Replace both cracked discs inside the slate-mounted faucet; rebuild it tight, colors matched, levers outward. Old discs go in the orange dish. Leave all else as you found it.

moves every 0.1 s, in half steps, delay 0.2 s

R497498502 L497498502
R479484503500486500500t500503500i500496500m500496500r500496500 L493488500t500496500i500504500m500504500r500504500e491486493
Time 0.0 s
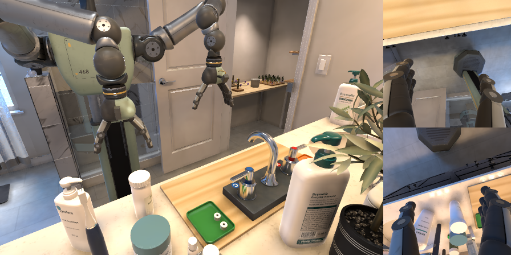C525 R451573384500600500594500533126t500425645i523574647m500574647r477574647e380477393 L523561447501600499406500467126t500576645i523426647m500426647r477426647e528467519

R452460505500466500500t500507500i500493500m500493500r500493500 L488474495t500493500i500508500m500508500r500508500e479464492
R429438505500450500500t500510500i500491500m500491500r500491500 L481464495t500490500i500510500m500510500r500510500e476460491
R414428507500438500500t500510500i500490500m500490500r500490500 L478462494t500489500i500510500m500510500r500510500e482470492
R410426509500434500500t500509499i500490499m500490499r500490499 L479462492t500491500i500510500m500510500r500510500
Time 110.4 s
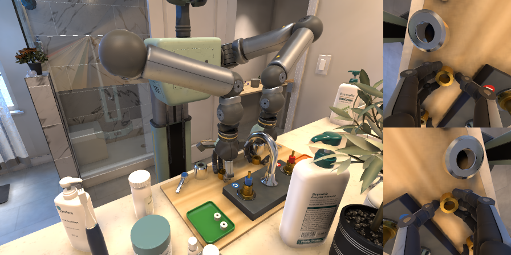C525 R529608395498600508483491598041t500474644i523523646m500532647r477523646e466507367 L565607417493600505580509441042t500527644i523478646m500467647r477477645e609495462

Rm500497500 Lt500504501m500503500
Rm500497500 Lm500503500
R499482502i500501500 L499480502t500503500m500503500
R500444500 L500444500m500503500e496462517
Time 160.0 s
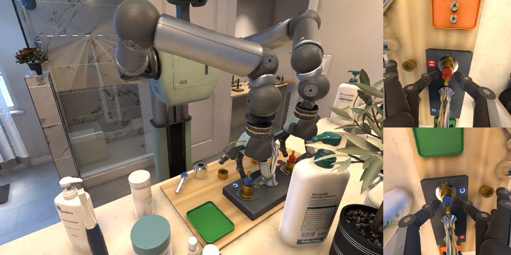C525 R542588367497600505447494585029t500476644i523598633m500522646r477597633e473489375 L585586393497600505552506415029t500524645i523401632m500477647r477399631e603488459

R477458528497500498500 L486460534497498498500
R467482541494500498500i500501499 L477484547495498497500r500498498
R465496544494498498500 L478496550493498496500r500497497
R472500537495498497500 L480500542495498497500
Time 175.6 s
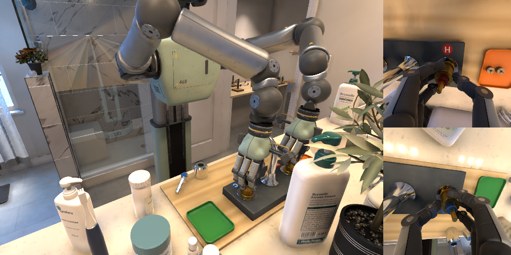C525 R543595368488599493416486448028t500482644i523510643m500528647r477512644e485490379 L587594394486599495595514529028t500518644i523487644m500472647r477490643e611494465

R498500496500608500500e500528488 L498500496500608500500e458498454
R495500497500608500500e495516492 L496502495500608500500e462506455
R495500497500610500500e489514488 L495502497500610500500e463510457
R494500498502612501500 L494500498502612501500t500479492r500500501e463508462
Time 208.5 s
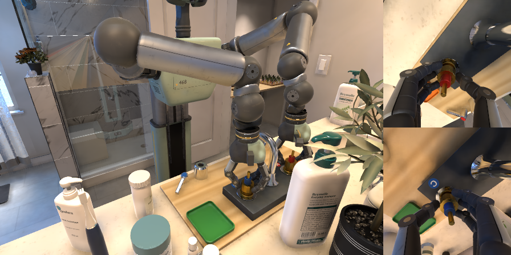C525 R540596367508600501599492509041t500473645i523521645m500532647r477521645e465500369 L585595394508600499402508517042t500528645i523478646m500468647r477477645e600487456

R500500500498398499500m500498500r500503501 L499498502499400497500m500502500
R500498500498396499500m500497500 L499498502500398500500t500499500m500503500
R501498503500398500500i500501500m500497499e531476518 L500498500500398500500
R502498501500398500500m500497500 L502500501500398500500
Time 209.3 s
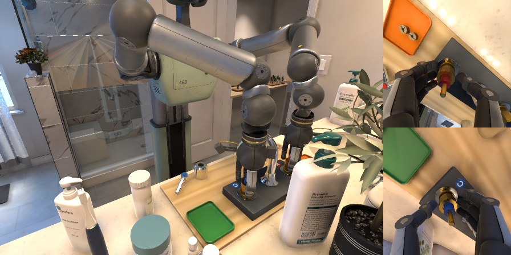C525 R541596367500600509494491599041t500470645i523528647m500528647r477528646e475490375 L585595393502600508480508402041t500531645i523472647m500471646r477472647e603496454

R501498503499398502500 L501498503500398500500e515516507
R502500504500398500500e524500511 L501500503500398500500e514510511
R501500506498398499500e516506505 L501498503499398497500
R498498506498398499500 L500496504499398497500e519516515
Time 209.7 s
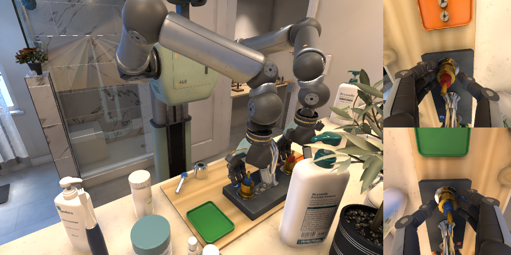C525 R541596367493600506427491568040t500470645i523528647m500528646r477528646e480489377 L585595393495600507553509416041t500531645i523472647m500472646r477472647e606498457

R497498505500396500500e511500505 L498498506500396500500e518510516
R498498503500406500500 L500500504500406500500
R499498502500442500500 L501500503500442500500
R499498502500480500500 L499498502500480500500
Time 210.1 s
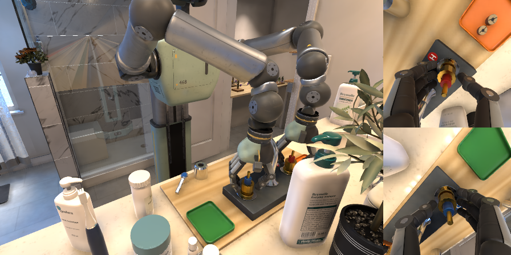C525 R542596367492600500400492497040t500470645i523528647m500528646r477528646e481488379 L586595394492600501597508477041t500531645i523472647m500472646r477472647e611500461

hold
R496500502500500500500 L496498502
Rt500501500i500498500m500498500r500499500 Lt500498500i500502500m500501500r500502500
Rt500504500i500495500m500495500r500495500 Lt500495500i500506500m500505500r500505500
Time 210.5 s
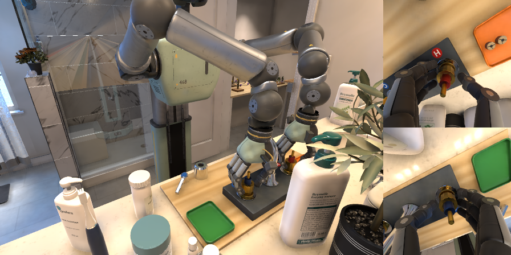C525 R542596367492600499402492480040t500470645i523528647m500528646r477528646e482488379 L586595394492600500599508494041t500531645i523472647m500472646r477472647e611501461

Rt500508500i500492500m500492500r500492500 Lt500492500i500509500m500508500r500508500
R499498502500502500500t500511500i500490500m500490500r500489500 Lt500490500i500511500m500511500r500510500
R499498502500504500500t500511500i500493500m500501500r500490500 L499498502500504500500t500489500i500505500m500499500r500505500
R499498502500512500500t500498500i500495500r500495500 L499498502500512500500t500501500i500506500r500505500
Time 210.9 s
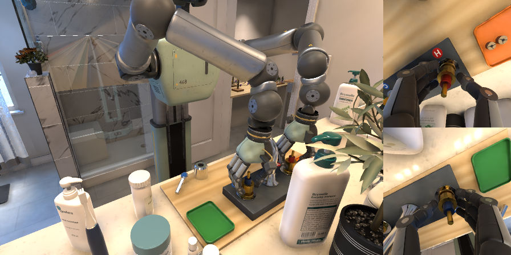C525 R541596367491600499402491480033t500474645i523522647m500525647r477522646e482488379 L586595394492600500599508493032t500526645i523478647m500475647r477478647e611501461

R497500501500524500500t500502499i500499500m500496499r500501500 L497500501500524500500t500495498i500503499m500506498r500502499
R497500498498550499500t500511496i500496498m500488497r500497498 L496500500500550500500t500485494i500508497m500514497r500507498e482486484
R497498498498574499500t500523491i500491496m500483495r500491496 L497498498500572500500t500474489i500511495m500519495r500511496
R497498498500584500500t500529487i500487495m500481494r500487495 L496498500500584500500t500472487i500512495m500520494r500512495
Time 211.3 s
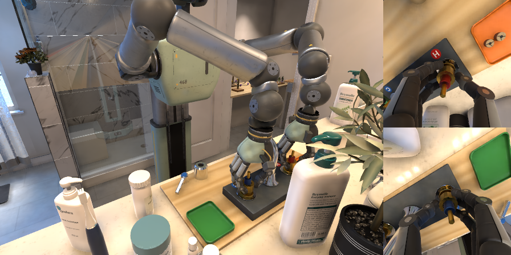C525 R542596368491600500401491494032t500476645i523517647m500526647r477516646e481489378 L586595394492600501598509480032t500524645i523485646m500474647r477484646e610499460

R494498498500584500500i500489496m500480494 L493498500500586500500t500473487i500508497m500523493r500509497
R491498499500586500500m500479493 L493498500500586500500i500503499m500524492r500507497
R490496501500586500500i500489496m500478493r500499500 L493496503500584500500i500501500r500506498e470476481
R490496501500586500500 L493496503500586500500m500525492
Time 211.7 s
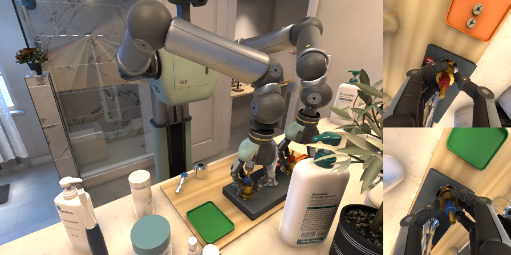C525 R542597367493600504416492553029t500479644i523514645m500525647r477505642e478495374 L586595393494600506567508426029t500520644i523494643m500474647r477490644e605495456

R490498501500582500500 L493496503500582500500
R491496504500566500500 L495496504499564502500
R491496504500548500500 L497496505499546502500e496504495
R492496505500538500500e496498500 L497496505500538500500
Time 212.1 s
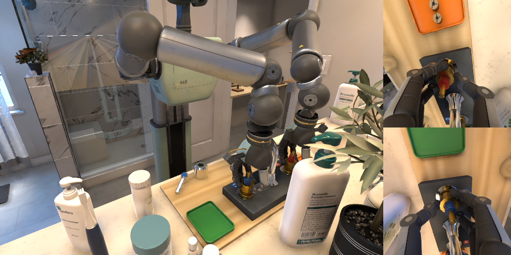C525 R542597366497600507463492592029t500479644i523513645m500525647r477504642e474500371 L585595393499600509512509401029t500520644i523494643m500474647r477490644e600490454

R492496505502536501500e501492503 L497496505500538500500
R494496506502536501500i500492497r500499499e497496501 L497496505498536499500
R494498506500538500500 L497496505498536499500e499506494
R494496506500538500500 L497496505500536500500e505514496
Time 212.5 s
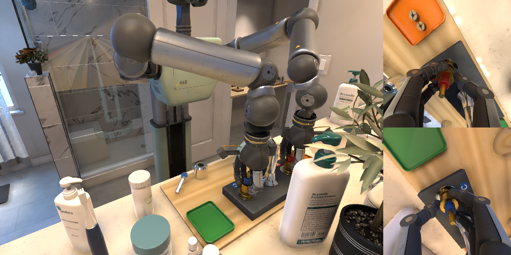C525 R541597366499600509491491599029t500479644i523512645m500526647r477505642e472499371 L585595393501600509482509402029t500520644i523494643m500474647r477490644e598489453

R494496506500536500500 L498496506499536502500
R496496507500536500500i500494497m500477492r500496498 L498496506499538502500
R496496507500536500500 L498496506500536500500
R496496507500528500500 L498496506500526500500
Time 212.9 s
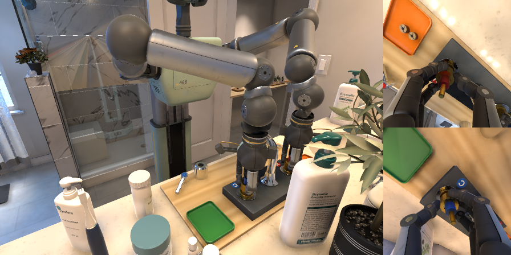C525 R541597366502600508519492598028t500480644i523511645m500526647r477507642e469501369 L585595393503600508456508410029t500520644i523494643m500474647r477490644e599490453

R497496508500518500500 L498496506500516500500
R497496508500514500500 L498496506500514500500
R497496508500514500500 L498496506500514500500
R498496506502514501500t500524489i500496499m500475492r500497499e510496504 L500496507499514502500
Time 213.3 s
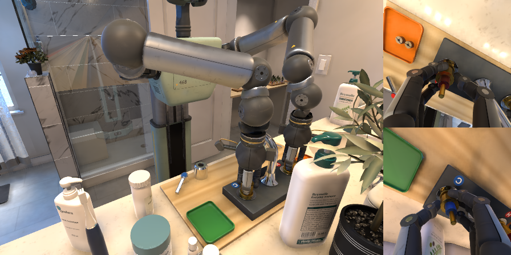C525 R541597366503600507536492593028t500480644i523510644m500527647r477506642e468502369 L585595393505600507441509419029t500520644i523493643m500473647r477491644e597488453

R500496507502514501500 L500496507499514502500e506508502
R499496509500514500500 L500496507500512500500
R500498504500498500500 L500498504500498500500t500474488m500526490r500503498
hold
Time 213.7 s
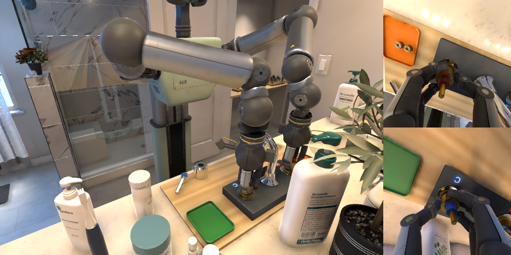C525 R541597366504600508545492589029t500481644i523510644m500527648r477506642e467502369 L584595393505600507434508426029t500520644i523493644m500473648r477492644e598489453

hold
hold
hold
Rm500473491 L501498506500514500500
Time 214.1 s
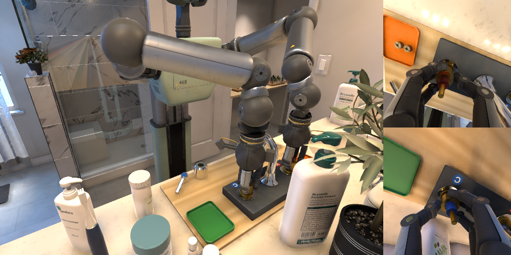C525 R541597366503600508542491590028t500481644i523511645m500527648r477505642e468502369 L584595393505600507435508424029t500520644i523492644m500473647r477491644e598489453

L501498506500530500500e503506499
L500498507500536500500
L503498507500538500500t500476489i500505498m500528490r500502500
L503498507500540500500
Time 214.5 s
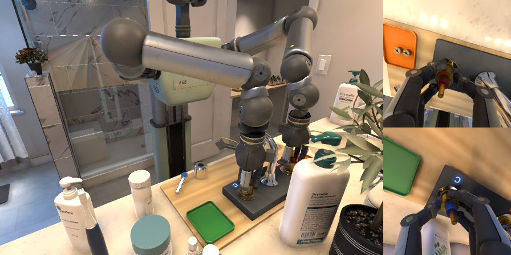C525 R541597366503600508542491590028t500481644i523511645m500527648r477505642e468502369 L584595393506600506423508437028t500519644i523491644m500473647r477493643e598489453

L503496507500536500500i500506498r500499501e503502502
L503496507500528500500
R501498503 L501498503500498500500
hold
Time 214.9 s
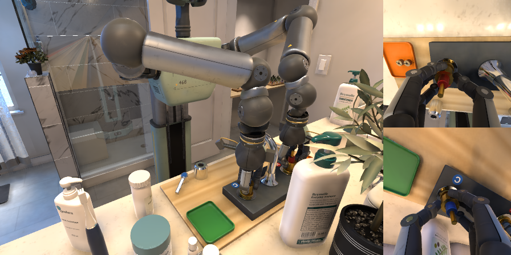C525 R541597366503600508542491590028t500481644i523511645m500527648r477505642e468502369 L584595393507600504410508457028t500519644i523491644m500473647r477495643e599488454

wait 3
Rt500519492i500496499m500479494 Lt500480491i500504498m500524493
Rt500508498i500498500m500490498r500499500 Lt500492497i500502499m500511497r500499500
Rt500499500i500500499m500499500r500501500 L502498504500502500500t500501500i500499500m500501500r500499500
Ri500501500m500501500 Lm500499500
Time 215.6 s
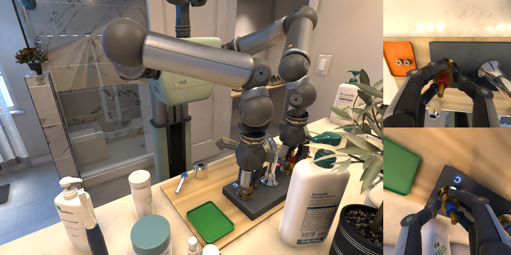C525 R541597366503600508542491590029t500481644i523511645m500528648r477504642e468502369 L584595393507600504412508453029t500519644i523492644m500472648r477494643e598489454

R500498504500504500500r500502500 L501498503500502500500i500499500r500498500
Rt500500499i500502500 Lt500500499i500499500m500499500
Rt500498499i500503500m500502499r500504500 Lt500502500i500497500m500498500r500496501
Rt500494500i500510501m500505499r500511502 L502498504500502500500t500507500i500490501m500495499r500488502
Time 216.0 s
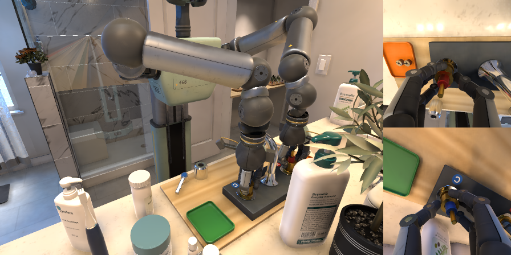C525 R541597366503600508544491589033t500479644i523512645m500530648r477505642e468502369 L584595393507600504412508454033t500521644i523491644m500470648r477494643e598489454

R500498504500502500500t500490501i500518502m500506499r500519504 Lt500511501i500482502m500494499r500481503
Rt500492501i500519501m500503499r500525504 Lt500508501i500478502m500497499r500477503
Rt500496501i500509501m500499500r500522503 Lt500504501i500480502m500500499r500474502
Ri500502501m500497500r500508502 Li500494501m500502500r500490501
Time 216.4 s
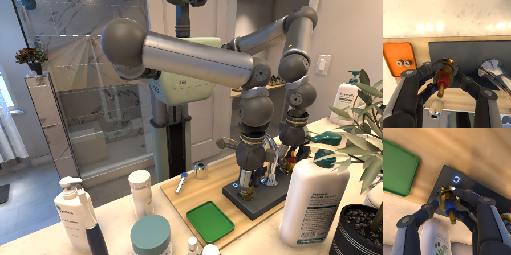C525 R541597366503600508545491589045t500471644i523527646m500534647r477522645e468502369 L584595393507600504411509455046t500529644i523476646m500465647r477479645e599489454

Rm500497500r500499501 Li500501501m500503500r500499501
Ri500498500m500497500r500496500 Li500504500m500503500r500504500
R499492502t500497500i500502500m500500499r500501500 L496492502t500504500i500499500m500499500r500499500
R499466502t500495500i500504500m500502500r500504500e501478506 L498458503t500505500i500496500m500497500r500497500e492474509
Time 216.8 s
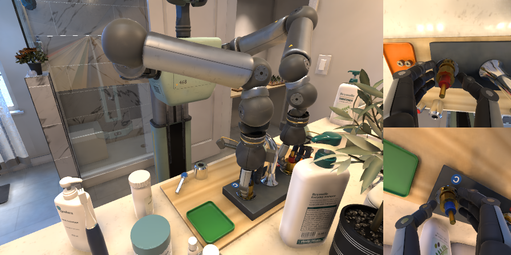C525 R541597366503600508545491589044t500470645i523529647m500532647r477529647e468502369 L584595393507600504411509455044t500530645i523470647m500468647r477470647e599489454

R498436503e500450514 L500424504m500498500e486454517
R496422507498498499500e496444517 L497408508498494499500i500498500
R492426512498494499500e494444520 L494416517498484499500
R481444519497484501500e488446519 L490446534497464501500
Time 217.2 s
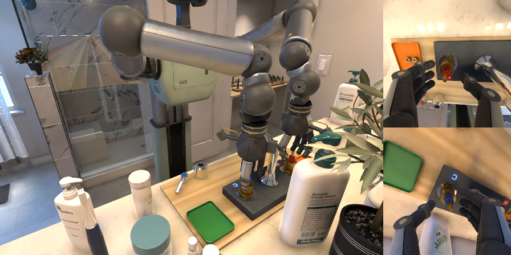C525 R541586366504600508544491589049t500466645i523532647m500533647r477533647e466493371 L584582394507600504412508453050t500534645i523467647m500466647r477467646e597480458

R469466530497472501500e478460512 L486480552494444501500
R459490545497460501500e467478503 L483506567494426501500
R447504557496448500500e460486500 L478516579494414501500
R437516565496440500500 L476522582494410501500
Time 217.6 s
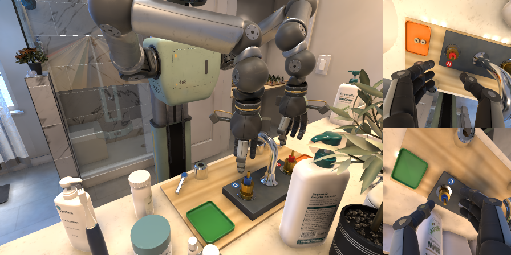C525 R534578372503600506526493596050t500466645i523533647m500533647r477533647e461484374 L581576404505600503437506423051t500535645i523467647m500466647r477467646e604478467

R433524568496440500500 L476524582497410501500
R434530567496440500500 L477528580499410502500
R437534565497440501500 L476530579498410503500e536528537
R443538559496446502500e485516490 L479532574499416502500
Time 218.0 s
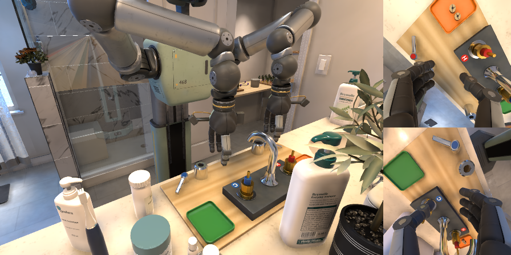C525 R520583387501600503480497598050t500466645i523533647m500533647r477533647e451483373 L576582422502600502500502400051t500535645i523467647m500466647r477467646e614485476

R451540551496454502500e495520490 L481534566499428502500
R467540533499470502500e502522489 L486540544499452502500
R485536516502486501500e508520491 L492542523500474500500
R493524507502494501500 L496528510500488500500
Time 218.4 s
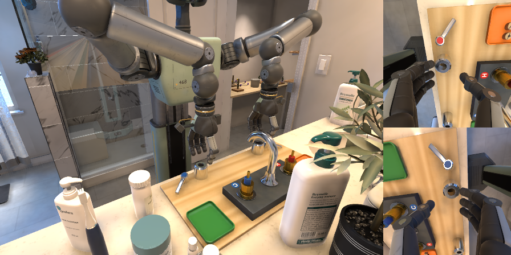C525 R510591397499600501449499586050t500466645i523533647m500533647r477533647e449487371 L572590435499600501549501413051t500535645i523467647m500466647r477467646e620490482

R496508502
hold
L498498503
R499502502 L499502502
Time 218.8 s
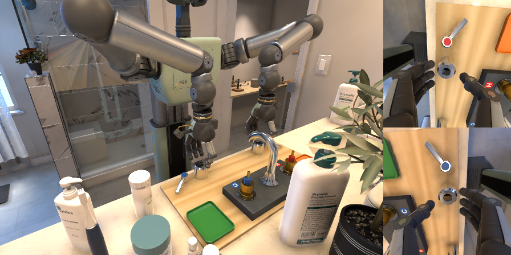C525 R509595398499600502446498584050t500466645i523533647m500533647r477533647e450488370 L572593436499600501554501416051t500535645i523467647m500466647r477467646e621493482

R500522500 L496522500
R498542499498500499500 L494542498
R497542498 L497542498
R498528499 L498528499
